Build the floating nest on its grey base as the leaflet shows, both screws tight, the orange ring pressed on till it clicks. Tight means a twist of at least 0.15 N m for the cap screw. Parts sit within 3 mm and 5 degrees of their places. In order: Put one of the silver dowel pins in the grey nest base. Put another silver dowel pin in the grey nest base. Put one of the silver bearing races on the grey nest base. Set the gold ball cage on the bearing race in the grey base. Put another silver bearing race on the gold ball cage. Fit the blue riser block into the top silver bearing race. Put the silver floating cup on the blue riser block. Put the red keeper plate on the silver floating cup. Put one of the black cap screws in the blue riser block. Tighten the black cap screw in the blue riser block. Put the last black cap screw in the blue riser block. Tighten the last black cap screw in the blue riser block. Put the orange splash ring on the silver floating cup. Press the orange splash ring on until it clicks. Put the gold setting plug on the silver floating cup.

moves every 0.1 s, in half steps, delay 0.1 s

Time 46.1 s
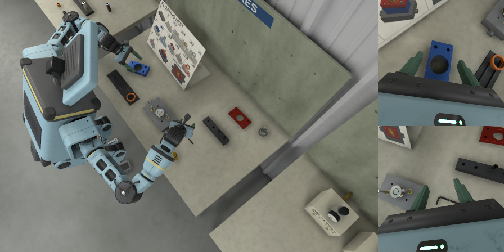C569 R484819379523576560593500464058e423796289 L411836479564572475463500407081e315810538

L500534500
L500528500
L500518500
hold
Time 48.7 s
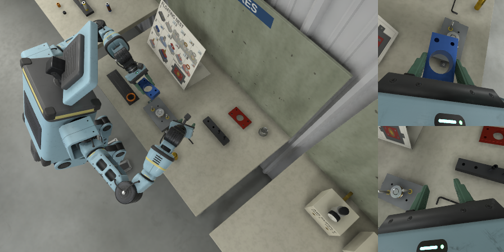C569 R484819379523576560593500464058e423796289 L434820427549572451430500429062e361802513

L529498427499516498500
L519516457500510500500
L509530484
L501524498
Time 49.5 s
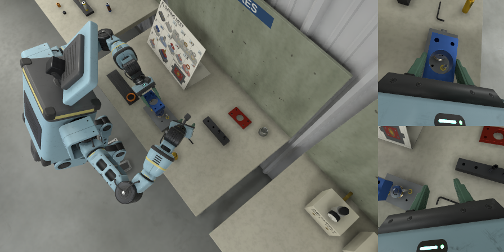C569 R484819379523576560593500464058e423796289 L441824411543572446422500437062e371804500

L511500484
L522502467
L529504458
L529506458
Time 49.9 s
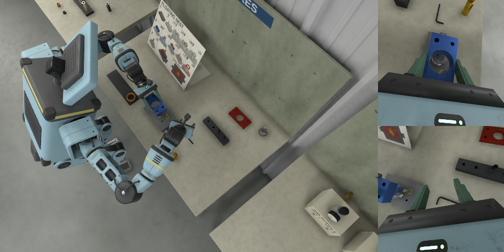C569 R484819379523576560593500464058e423796289 L444825407543572446422500438062e373804496

L518510474499502498500
L507516492
L500522500
L498524499
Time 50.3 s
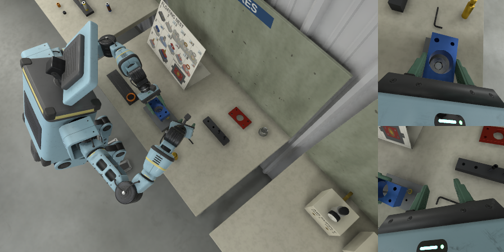C569 R484819379523576560593500464058e423796289 L448828402543572445421501438062e375805490

L498528499
L499534502
L499536502
L500528500
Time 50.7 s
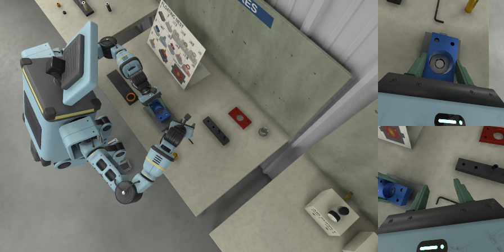C569 R484819379523576560593500464058e423796289 L448835402543572445421500438062e375809490

L500514500
hold
L500500500500500500500
hold
L500502500500500500510
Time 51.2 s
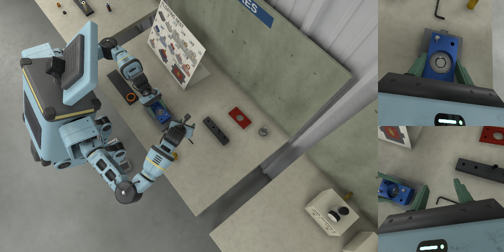C569 R484819379523576560593500464058e423796289 L448838402543572445421500438062e374811490

L500502500500500500509
hold
hold
L498496499
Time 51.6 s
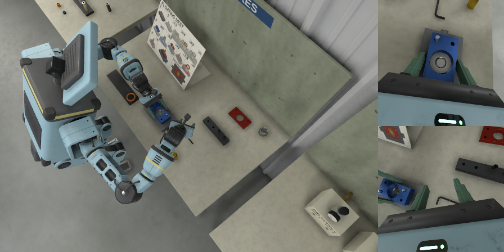C569 R484819379523576560593500464058e423796289 L448838402543572445421500438071e374811490

L500480500
L499462502
L497446503
L493436508
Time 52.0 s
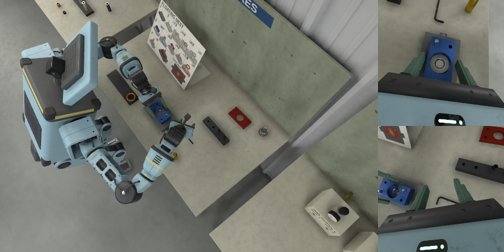C569 R484819379523576560593500464058e423796289 L447833402543572445421500438071e375809490

L486428519
L480422527
L476418533
L476420533
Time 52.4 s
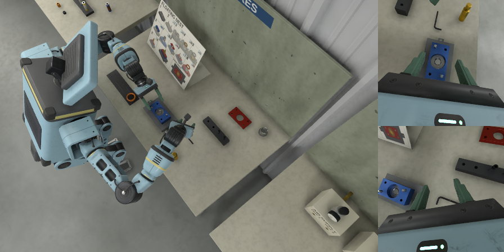C569 R484819379523576560593500464058e423796289 L444817407543572445422500438071e374801494

L480436527
L486454521
L493474510
hold
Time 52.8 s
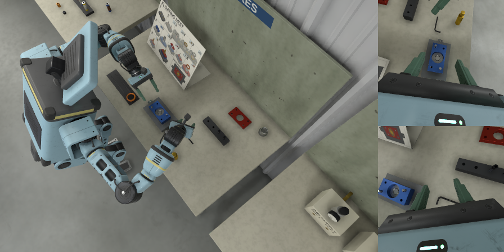C569 R484819379523576560593500464058e423796289 L440804412543572445422500438071e372794498

hold
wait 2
B500499500
B501497500
L500500500 B501494500
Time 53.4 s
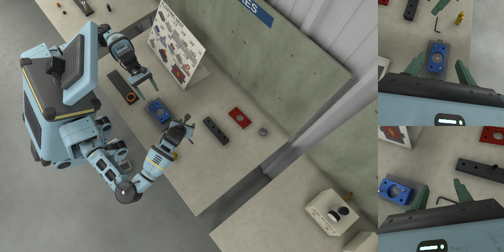C569 R484819379523576560593500464058e423796289 L440803412543572445421500438071e372793498

B502491500
B502489500
B502486500
B503484500
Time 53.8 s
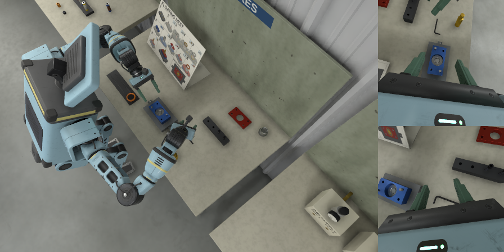C569 R487819377523576560593500464058e425796287 L442803409543572445421500438071e374793496

R501500498 B504482500
B504480500
B504478500
B504476500
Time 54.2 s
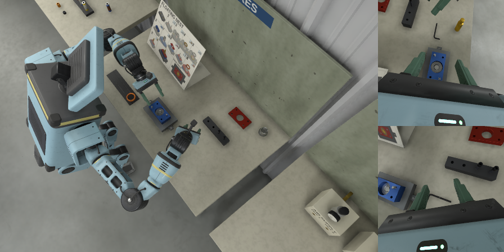C569 R492819371523576560593500464058e431796281 L448803404543572445421500438071e380793490

B505473500
B505472500
B505470500
B506469500
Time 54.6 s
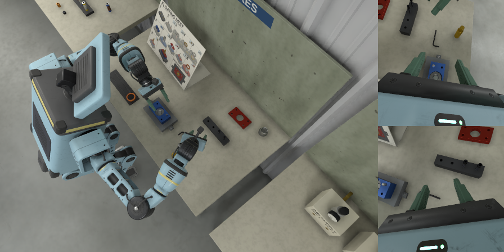C569 R500819362523576560593500464058e438796272 L455803395543572445421500438071e388793482

B506467500
B507465500
B507464500
B507463500
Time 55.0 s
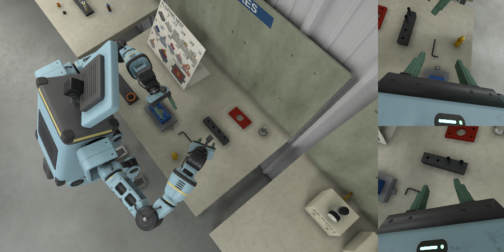C569 R510819352523576560593500464058e448796262 L465803385543572445421500438071e397793471

B507462500
B507461500
B507461500
B507461500
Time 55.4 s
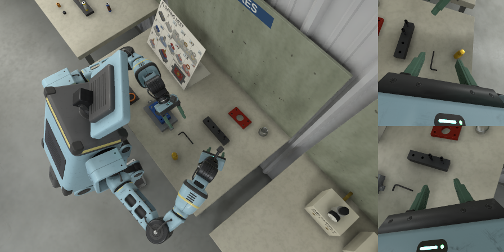C569 R521819339523576560593500464058e460796249 L476803372543572445421500438071e409793459

B507460500
B508459500
B508460500
B508460500
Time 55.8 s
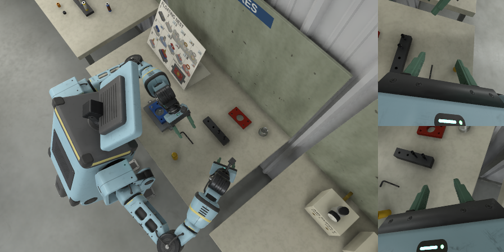C569 R533819326523576560593500464058e472796236 L488803359543572445421500438071e421793446

B507460500
B507460500
B507461500
B507462500
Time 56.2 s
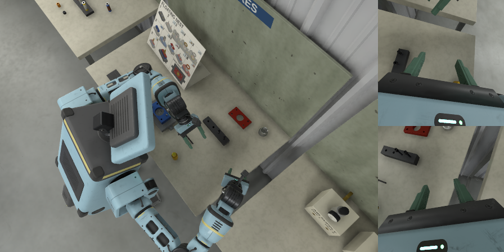C569 R545819313523576560593500464058e483796223 L500803346543572445421500438071e433793433

B507463500
B507463500
B507464500
B506466500
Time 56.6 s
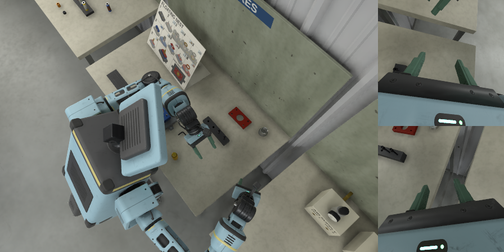C569 R556819301523576560593500464058e495796211 L512803334543572445421500438071e444793421

B506468500
B506470500
B505471500
B505473500
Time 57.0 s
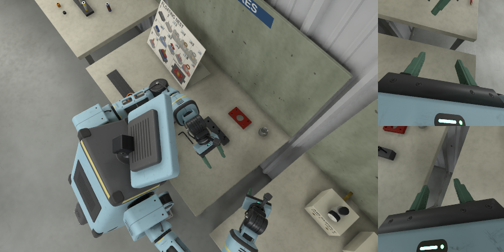C569 R566819291523576560593500464058e505796201 L522803323543572445421500438071e454793410

B505475500
B504477500
B504478500
B504481500
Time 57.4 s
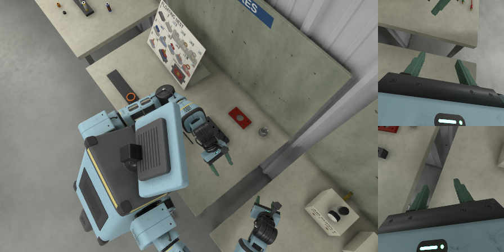C569 R574819282523576560593500464058e512796192 L529803315543572445421500438071e461793402

B503483500
B502485500
B502488500
B502491500
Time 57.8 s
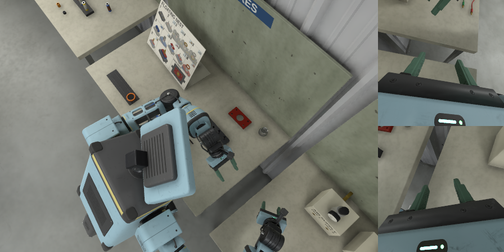C569 R579819277523576560593500464058e517796187 L535803309543572445421500438071e467793396

B502493500
B501495500
hold
hold
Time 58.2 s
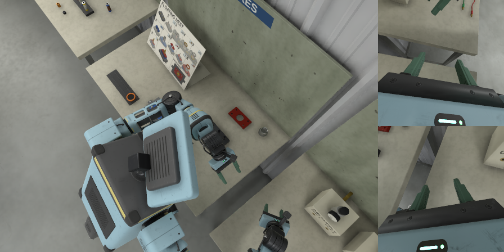C569 R582819274523576560593500464058e520796184 L537803307543572445421500438071e469793394

hold
hold
hold
hold
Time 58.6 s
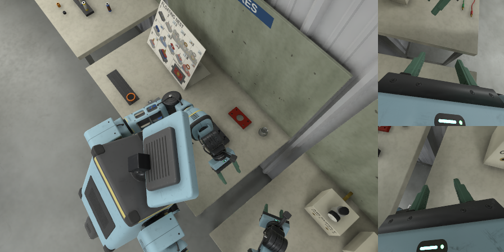C569 R582819274523576560593500464058e520796184 L537803307543572445421500438071e469793394

hold
L515502521500492500500
L533504543500482500497
L551508567498472499500
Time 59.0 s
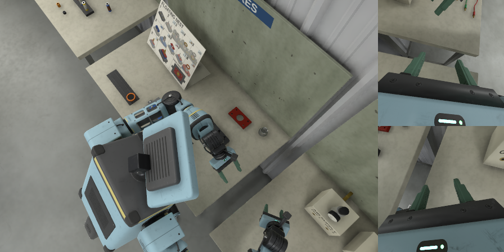C569 R582819274523576560593500464058e520796184 L539804310545572447424500435071e469793394

L562510580499466498500
L566514588499462498500
L566516588499462498500
L565520585499462498500
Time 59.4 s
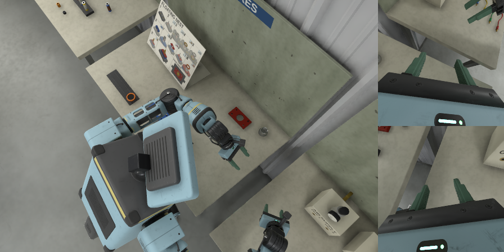C569 R582819274523576560593500464058e520796184 L552806327558570459443500418068e466794398

L564522587501462498496
L564526589501462498500
L564526589499462498500
L564530589499462498500
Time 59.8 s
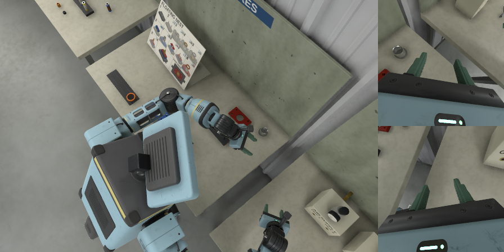C569 R582819274523576560593500464058e520796184 L566811347568569477468500405064e466795399

L562532587501462498497
L561536584501462498500
L561540584501462498500
L558544581501464496500
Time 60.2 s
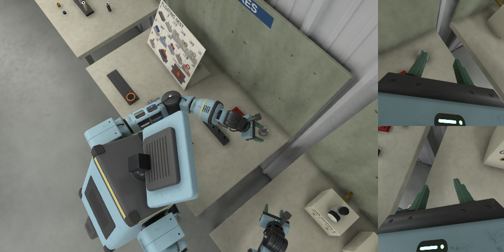C569 R582819274523576560593500464058e520796184 L579818366573568497496499400061e468797396

L552546573501468496500
L533548545501480498500
L514546517500492500497
L502530501500498500497
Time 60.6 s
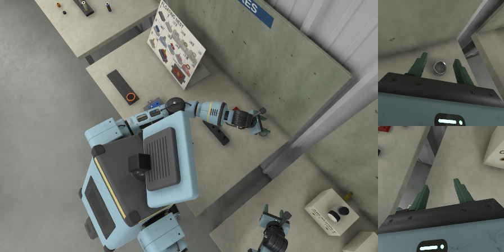C569 R582819274523576560593500464058e520796184 L588828379573567511515500401061e472799388

hold
hold
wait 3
L500518494
L501536488
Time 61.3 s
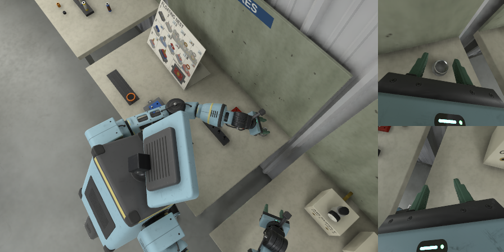C569 R582819274523576560593500464058e520796184 L588830379573567511515500401058e472801388

L501546488
L501542496
L500528500
hold
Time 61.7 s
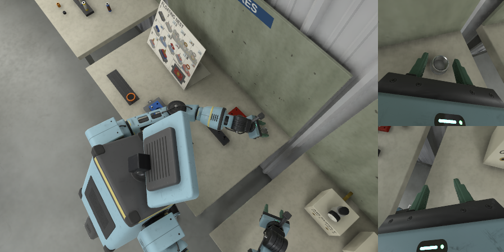C569 R582819274523576560593500464058e520796184 L588839377573567511515500401058e472805386

hold
L500498500500500500472
hold
hold
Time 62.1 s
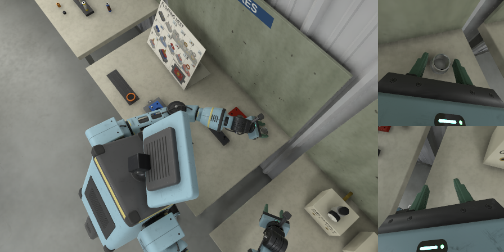C569 R582819274523576560593500464058e520796184 L588840377573567511515500401054e472806386

hold
hold
hold
L498480501
L491460504500502500500
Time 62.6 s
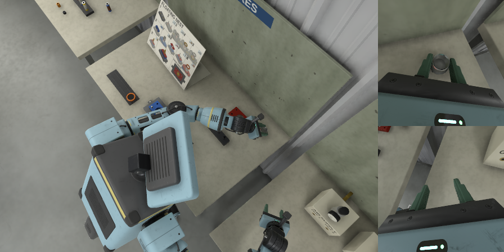C569 R582819274523576560593500464058e520796184 L588840377573567511515500401038e472806386

L465450506501506498500
L432460512501510498500
L410464517500514500500e435492602
L401468519500518500500e426494597
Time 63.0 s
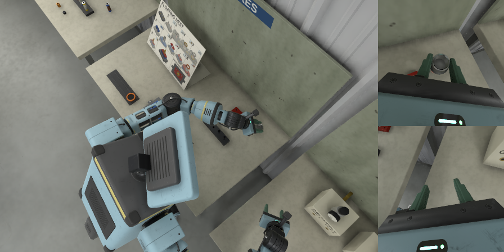C569 R582819274523576560593500464058e520796184 L578831379574567508510500401038e466804397

L399470517500518500500e423496586
L399474517500516500500e422498575
L399476519500516500500e420492568
L397476518499518502500
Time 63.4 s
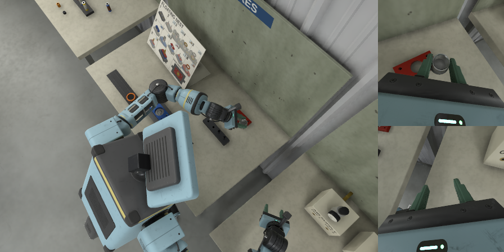C569 R582819274523576560593500464058e520796184 L556825383575567499498500400038e450803416

L397476518500518500500
L397480518500516500500
L397484518500516500500
L397484518500518500500
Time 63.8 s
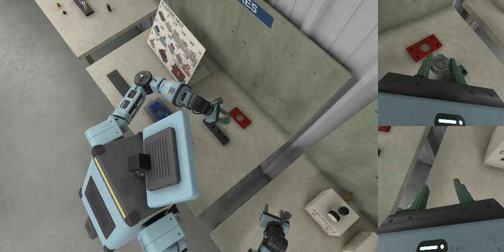C569 R582819274523576560593500464058e520796184 L534821387574567490486500401038e431802428

L397486518500518500500
L395488517500518500500
L395490517500518500500e389486516
L394490519500518500500
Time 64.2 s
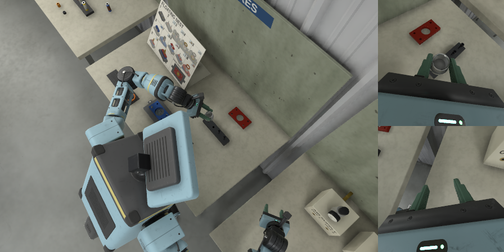C569 R582819274523576560593500464058e520796184 L512818390572567481474501404038e409801435

L394490519499516502500
L397492518499516502500
L397496518500518500500
L394498519500518500500
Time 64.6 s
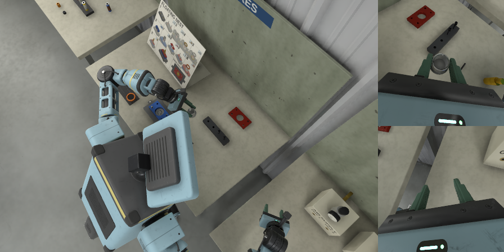C569 R582819274523576560593500464058e520796184 L489817394568567472462500408038e384798435

L394500519500516500500
L396502520500516500500
L397504518498518499500
L396504520498518499500e400476436
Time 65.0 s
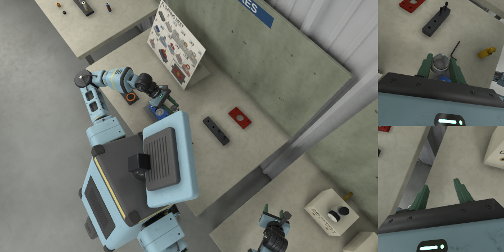C569 R582819274523576560593500464058e520796184 L467817398565567464451500413038e358793427

L403508518500516500500
L416512515500514500500
L447526510499510502500
L477536506
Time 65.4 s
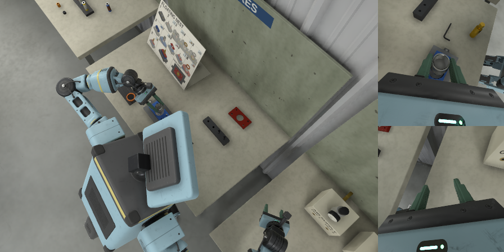C569 R582819274523576560593500464058e520796184 L447819402561567457442500419038e339789413

L495528503
hold
hold
hold
L504506501
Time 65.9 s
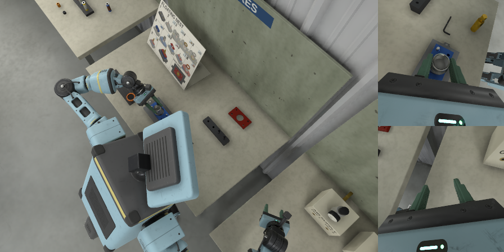C569 R582819274523576560593500464058e520796184 L446824402560567456441500419038e337788411

L510514503
L508518502
L502518501
L498518501
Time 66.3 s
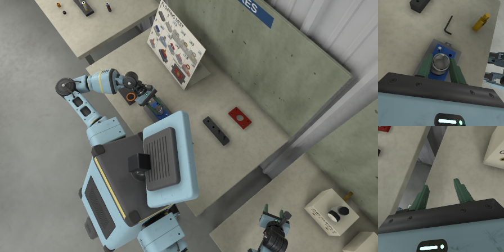C569 R582819274523576560593500464058e520796184 L447827402559567456441500419038e339788412

L498518499
L500512500
hold
hold
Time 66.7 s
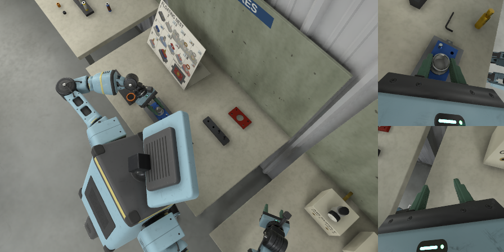C569 R582819274523576560593500464058e520796184 L447831402560567456441500419038e339788412

hold
L500500500501500498510
hold
hold
hold
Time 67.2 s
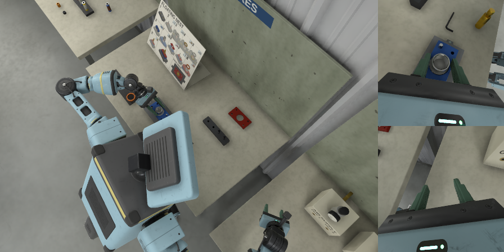C569 R582819274523576560593500464058e520796184 L447831402560567456441501419048e339788412

L500488500
L500466500
L513454500
L536452498499502502500
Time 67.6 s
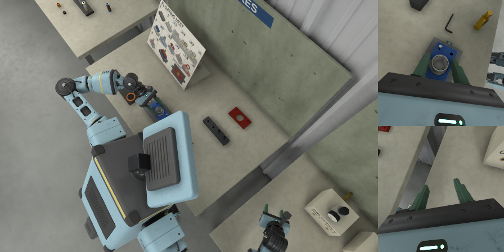C569 R582819274523576560593500464058e520796184 L447827402560567456441501419048e338788412

L566464496501504502505
L589480495501506502500
L602490494501506502504
L607494496501506502500
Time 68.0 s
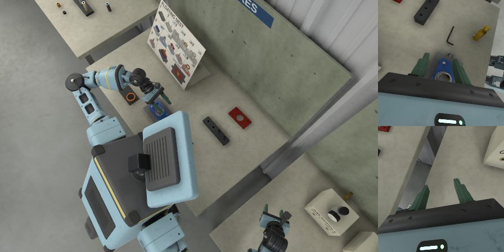C569 R582819274523576560593500464058e520796184 L460820402558568455439500421053e352792423

L608498494503506503504e621524550
L606500493504506501500
L606502493504506501503
L606506493501506502500
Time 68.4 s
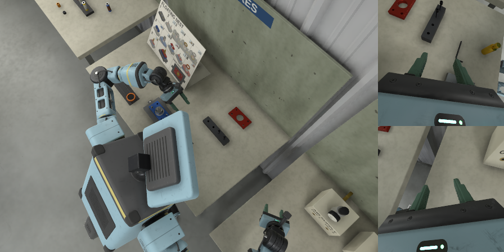C569 R582819274523576560593500464058e520796184 L483819400554570454435500424061e379798434

L607508496501504502504
L607510496504504501500
L608512494504506501503
L606516495504506501500
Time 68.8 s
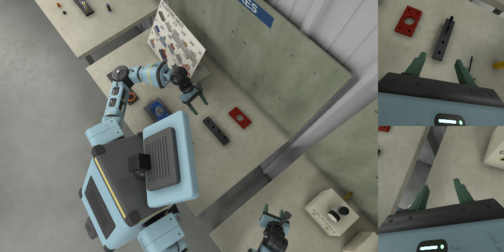C569 R582819274523576560593500464058e520796184 L507820399550572452431499427068e405801435

L606518495504506501504
L606520495504506501500
L606524495504506501503e603492455
L605526497504504501500
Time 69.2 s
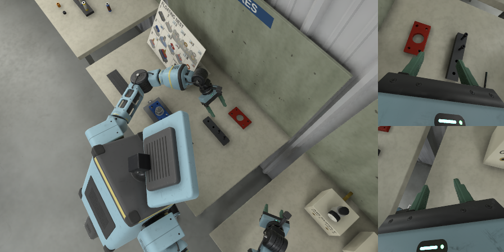C569 R582819274523576560593500464058e520796184 L530824398546574451428499431075e429802429

L599526497504504501504
L586528498504504501500
L573528500504504501500
L545536503
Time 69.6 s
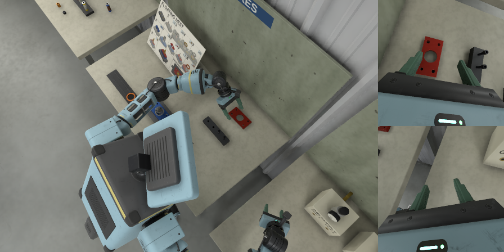C569 R582819274523576560593500464058e520796184 L550829396542576451425499434082e451800415

L520544504
L505532506
hold
hold
